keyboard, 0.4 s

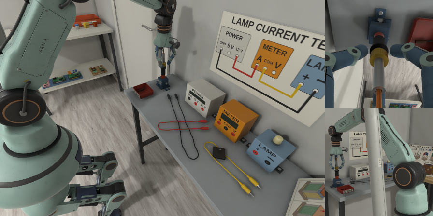R 9 375 748, 0 100 0, -99 0 -17, 37, tips 0 -26 146, 23 13 146, -23 13 147. Base. Camera 1317, 1 68 73, 100 -1 0

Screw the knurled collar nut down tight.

> x9 thumb 0 4 1 index -4 -2 0 middle 4 -2 0
